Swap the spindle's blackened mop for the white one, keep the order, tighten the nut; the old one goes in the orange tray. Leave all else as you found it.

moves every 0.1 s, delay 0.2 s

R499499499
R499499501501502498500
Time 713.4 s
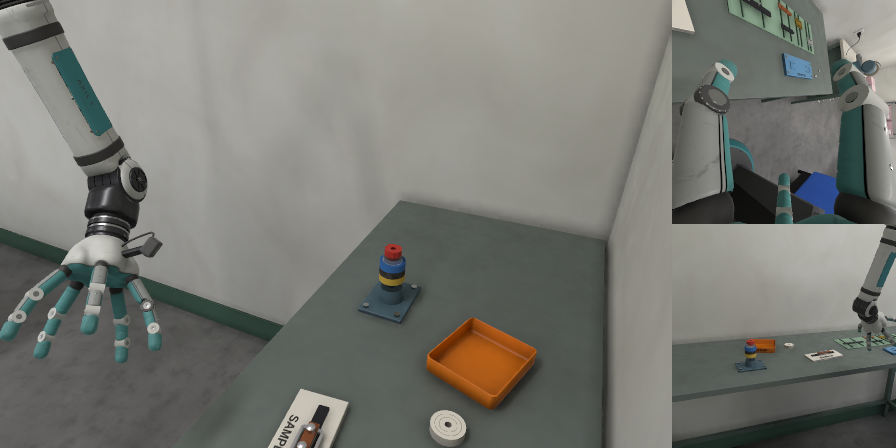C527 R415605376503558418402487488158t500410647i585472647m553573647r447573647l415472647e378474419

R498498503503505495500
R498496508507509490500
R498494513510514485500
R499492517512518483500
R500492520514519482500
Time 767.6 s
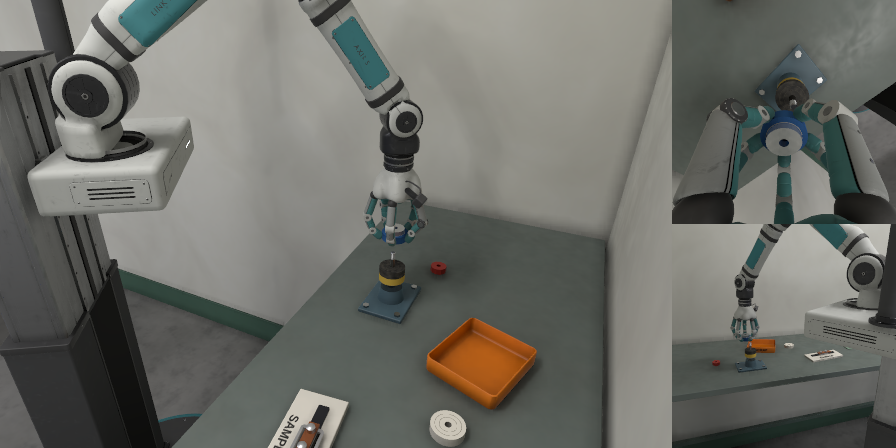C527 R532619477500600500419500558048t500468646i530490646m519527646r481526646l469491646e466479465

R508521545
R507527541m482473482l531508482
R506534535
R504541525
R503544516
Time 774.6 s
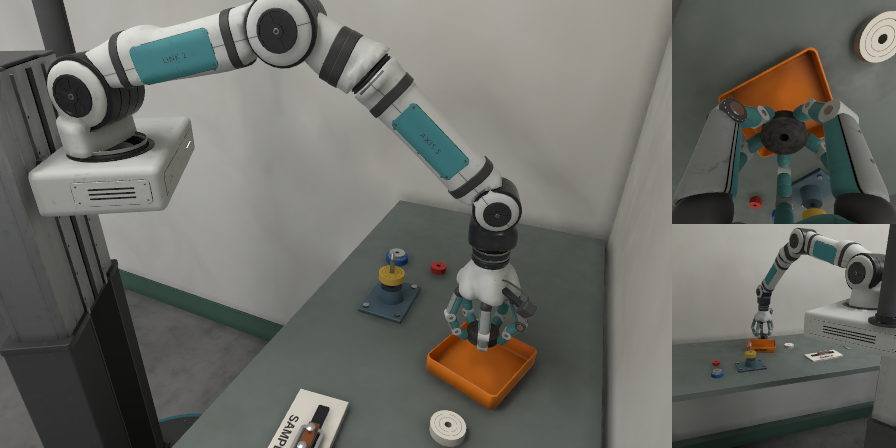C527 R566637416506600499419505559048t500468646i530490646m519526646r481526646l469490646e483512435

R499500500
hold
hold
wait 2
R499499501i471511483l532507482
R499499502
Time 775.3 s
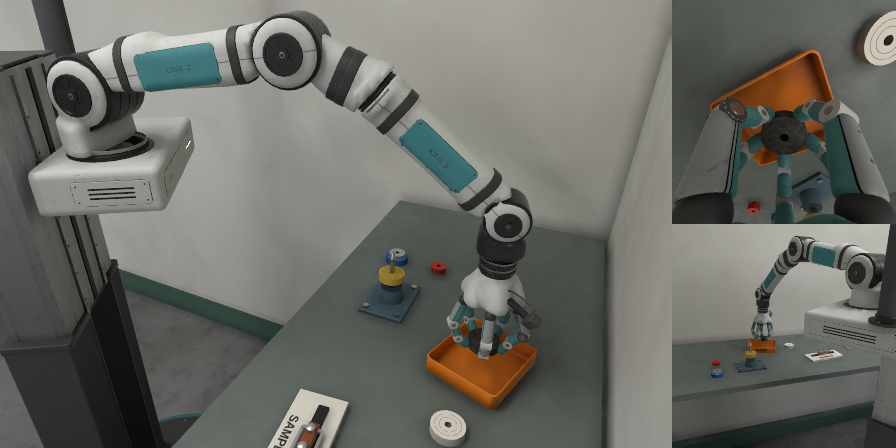C527 R566641415500600500419500559048t500468646i530490646m519526646r481526646l469490646e485519434

hold
hold
hold
R501508500
R503517500
R502524500
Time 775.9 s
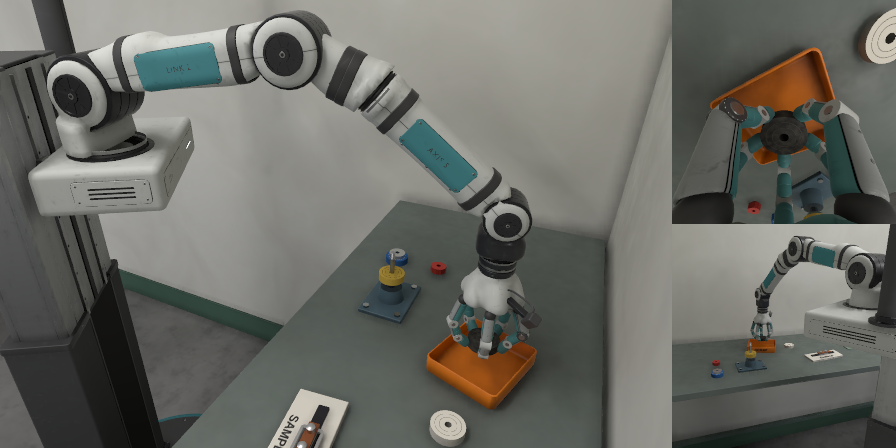C527 R566641416500600500419500559048t500468646i530490646m519526646r481526646l469490646e485519434

R501525500
R499520500
R499511500t500517492i477509488m487478488r514481489l525505488
R499504500t500506498i492503497m495492497r505493497l509502497
Rt500499500i500500501m500500501r500500501l500500501
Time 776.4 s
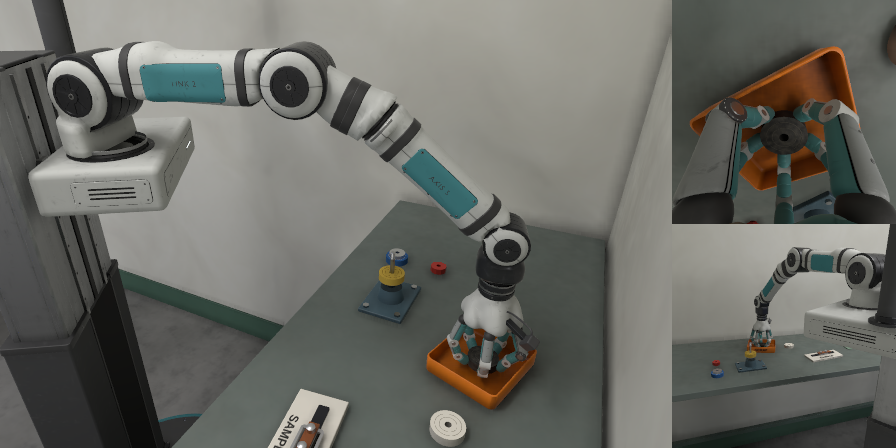C527 R568653416500600500419500559048t500468646i530490646m519526646r481526646l469490646e486531434

Ri501500500m500501500r500501500l499500500
Rm500501500r500501500
Rt500500499i500500499m500501499r500500499l500500499
Rt500498499i502500499m502502499r499502499l498499499
Rt500496500i504499500m503504500r498503500l496499500
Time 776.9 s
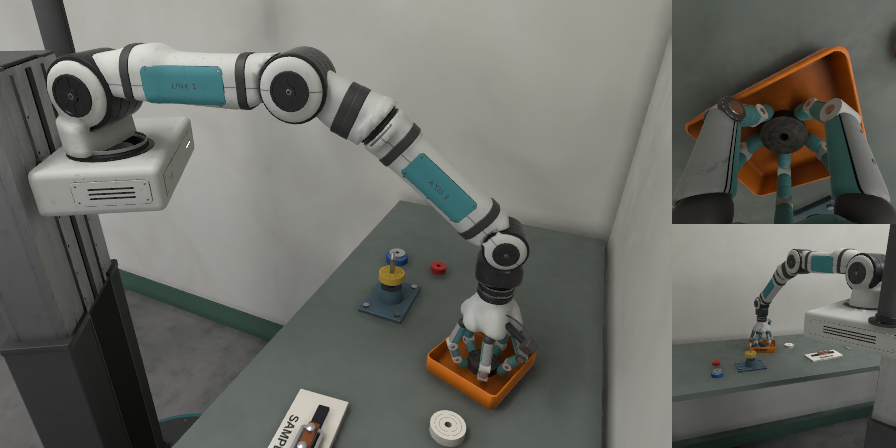C527 R568654416500600500419500559052t500466646i532489646m520528646r480528646l467489647e486532434

Rt500496500i504499500r498503500
Rt500498500l496499500
Ri501500500m502502500r499501500l498499500
Rt500501500
Rl501500500
Rm500500501
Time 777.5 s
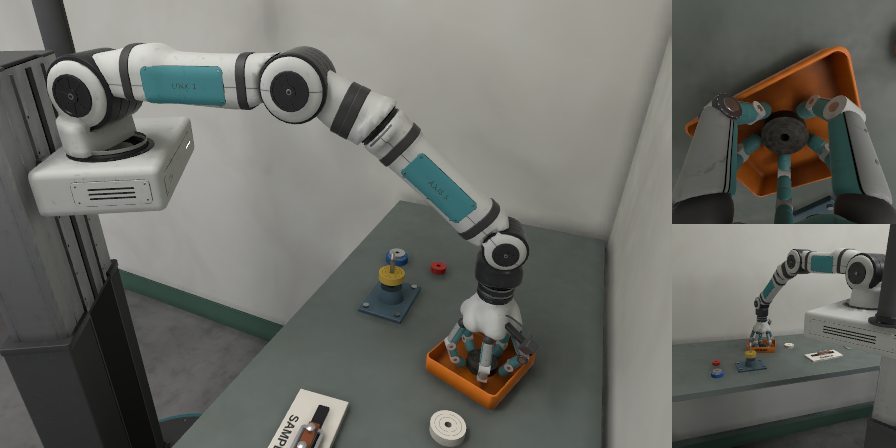C527 R568654416500600500419500559060t500462646i536488646m523531646r478531646l463488646e486532434

hold
R499498500m499499500
R499490500500501500500m499499500
R499481500500502500500t500498500i502499500m500501500r499501500l498499500
R499473499500503500500t500496500i504499500m502503500r498503500l497499500
R497470497500503500500t500495501i504499501l496499501
R490472487500503500500r498503501
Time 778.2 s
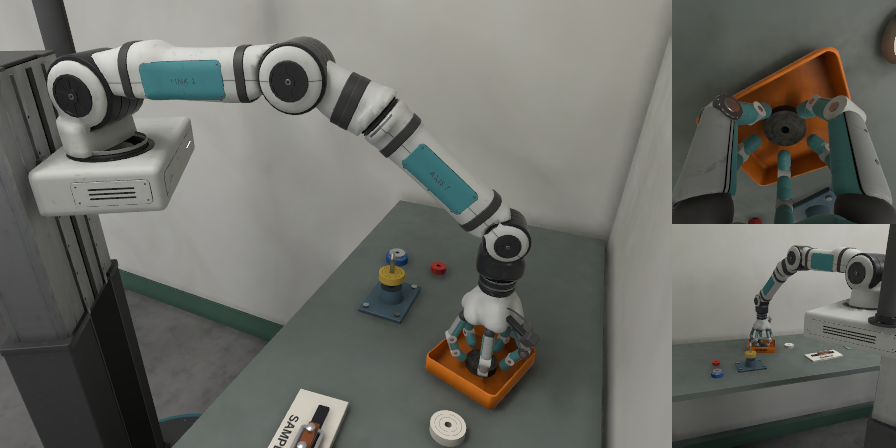C527 R568649416500600500420500560061t500462646i537488646m523532646r477531646l463488646e486528434

R483478476500504500500
R476484466500504500500
R472490460500505500500
R470494457500505500500
R470498457500505500500
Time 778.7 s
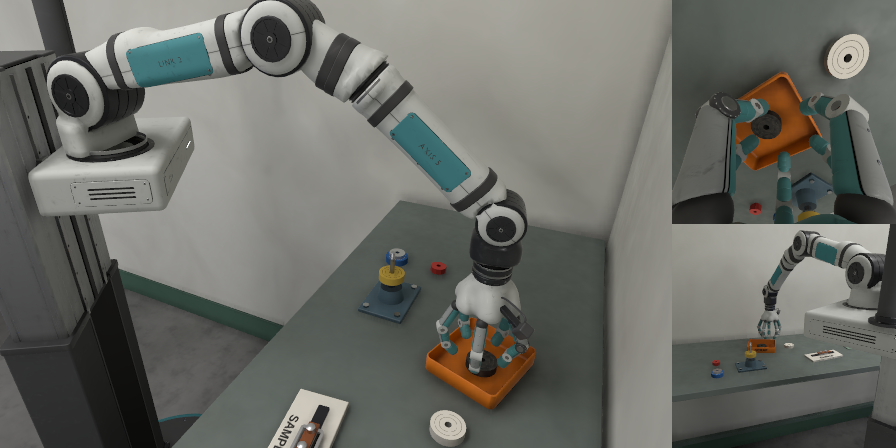C527 R560637404500600500425500566068t500458647i540487647m525534646r475534647l460487647e482514429

R472503459500505500500
R474508464500504501500
R482512476500503501500
R490514488499502500500
R496509496499501500500
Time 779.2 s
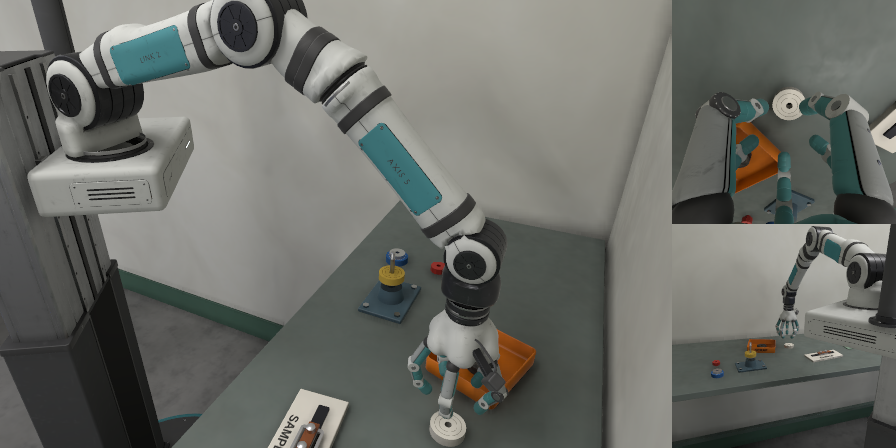C527 R545639383500600501431500572068t500458647i540487647m525534646r475534647l460487647e476509417

hold
hold
hold
hold
R500506501
R501514502
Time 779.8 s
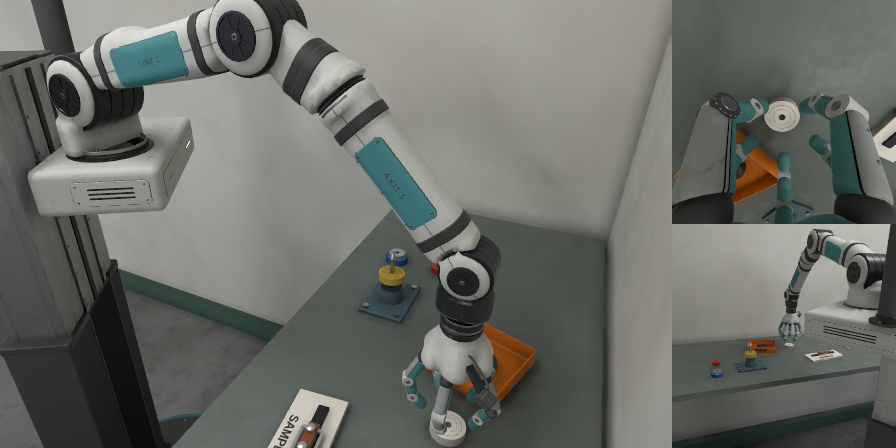C527 R544643381500600500432500573068t500458647i540487647m525534646r475534647l460487647e476512415

R501521502
R501523501t500502500i498500500m500499501r501498500l502500500
R500520501t500506500i495502500m498496501r503495500l506502500
R499513501t500509500i492503500m495493500r505492500l509503500
R498506501t500511500i489503500m494491500r507491500l511503500
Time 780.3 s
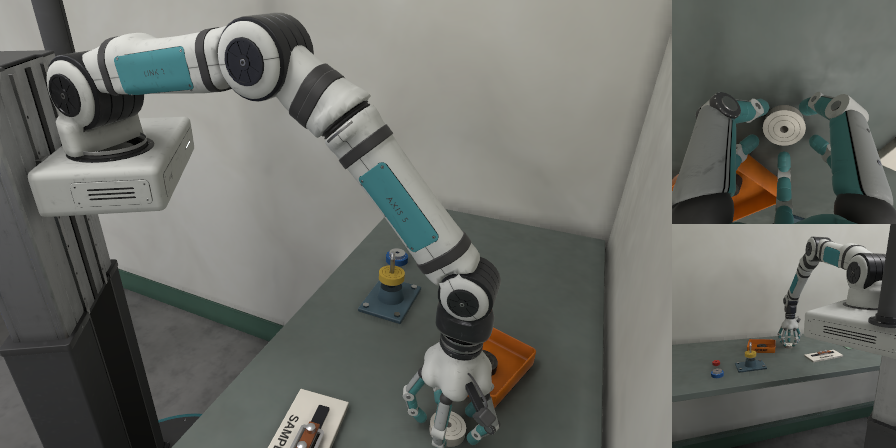C527 R544651381500600500432500573068t500458647i540487647m525534646r475534647l460487647e478519415

Rt500505500i495501500m496495500r504495500l506502500
Rt500501500i495502500m499499500l502501500
Rt500506498i492503497m495493497r505493497l508503497
R499498500t500515494i481506491m488483491r513483491l520506491
R499490500t500523489i471509484m481475484r519475483l530510483
R499479501500499499500t500523488i470510483m480474483r520474482l531510482
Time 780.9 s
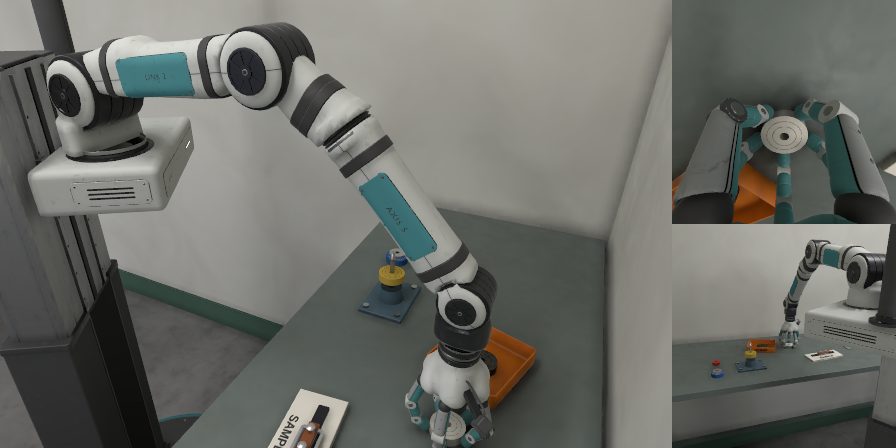C527 R544655381500600500432500573051t500467647i531490647m521528647r480527647l468490647e478522414

R498464504498497496500t500523488i470510483r519474482l531509482
R497455509497497494500m480474483r520473482l532509482
R496452519496497492500i470510482
R494457529496496491500m479474482
R492466539496496490500
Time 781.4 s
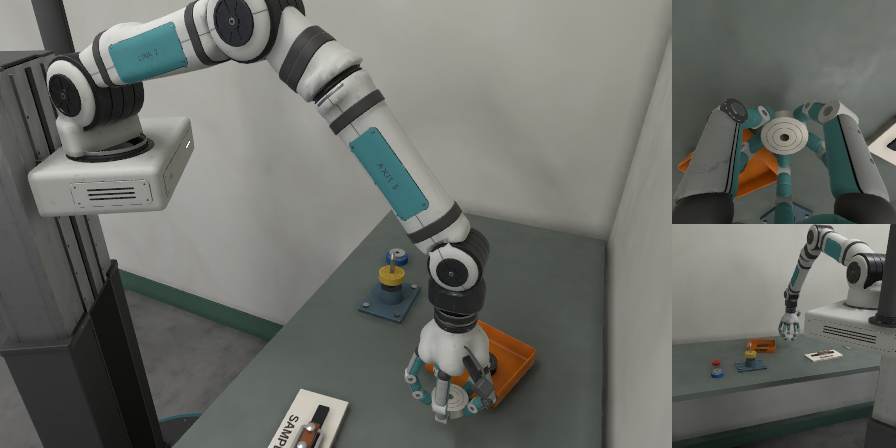C527 R544639384507600497429507571048t500469646i530490646m520527646r481526646l469491646e475507417

R490475545497497490500
R490483549498497490500
R490487551499497491500
R490489551500497494500
R491488551501497497500
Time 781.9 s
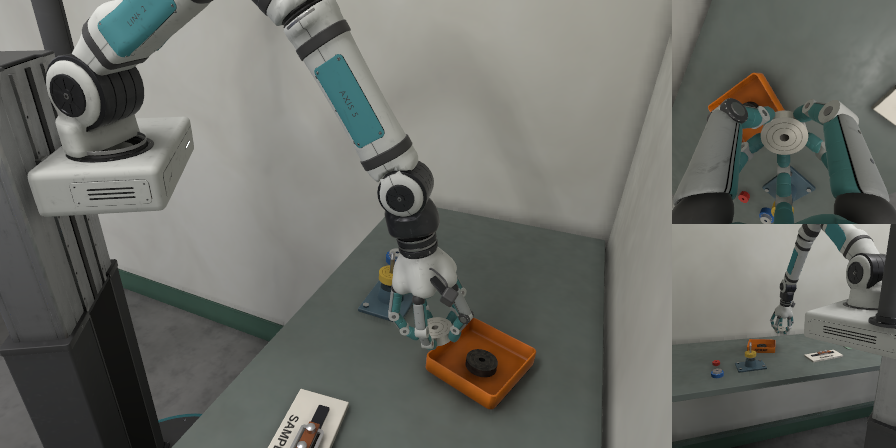C527 R541624406526596492428525565048t500469646i530491646m520527646r480526646l469491646e467484430

R491488551502497499500
R491488550503497501500
R491489550503497505500
R492489551504497509500
R492489551503498512500
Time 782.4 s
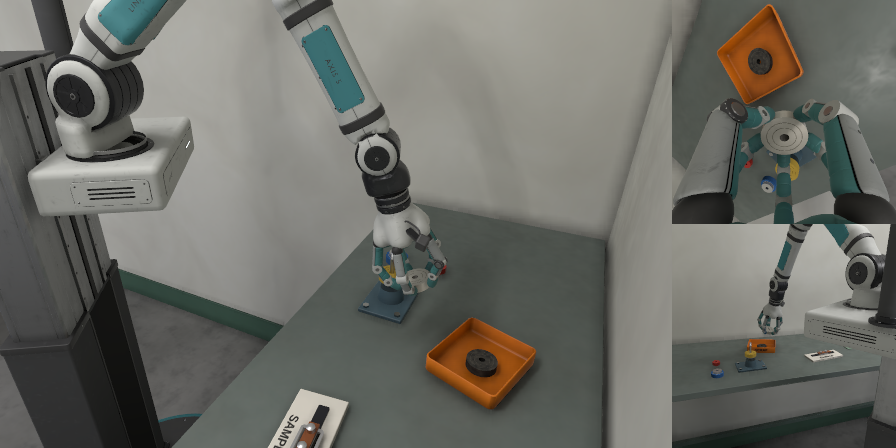C527 R536618434529596495425526562048t500469646i530491646m520527646r480526646l469491646e462474444

R493489550503498514500
R493494548502498514500
R493501543501499512500
R495509529500499509500
R497514515500499505500
